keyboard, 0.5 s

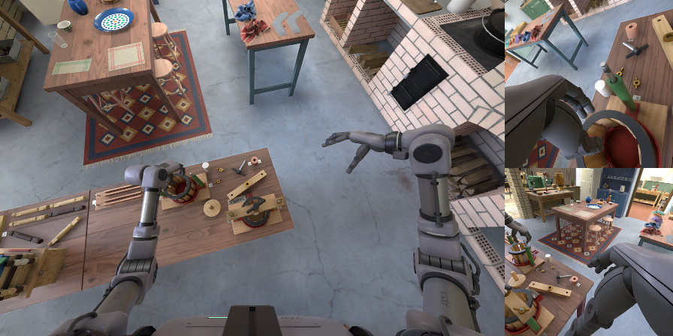R 292 522 245, -42 87 -25, -51 0 86, 96, tips 15 -12 123, 26 105 124, 5 106 125, -16 106 122, -40 102 103. L -367 789 258, -8 99 -14, -42 -16 -89, 40, tips 15 -19 125, 23 -74 125, 5 -74 125, -11 -40 65, -27 -38 58. Base. Head 0 69. Camera 981, 0 93 36, 100 0 0

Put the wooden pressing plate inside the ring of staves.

L> d51 f14 s93 i5 e10 l4 ring 0 0 1 little 0 1 1
